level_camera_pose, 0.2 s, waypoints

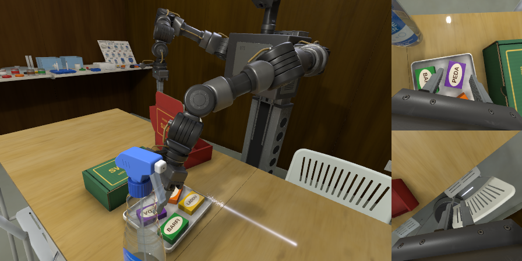R -171 275 1054, 0 100 0, -46 0 89, 18. L -87 398 409, -37 90 -24, -54 0 84, 62. Base. Camera 457, 3 42 91, 100 -7 0
R457569514500600500454500589018 L478600352463590476446500584062 B500500500

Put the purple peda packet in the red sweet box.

R457569513500600500454500589018
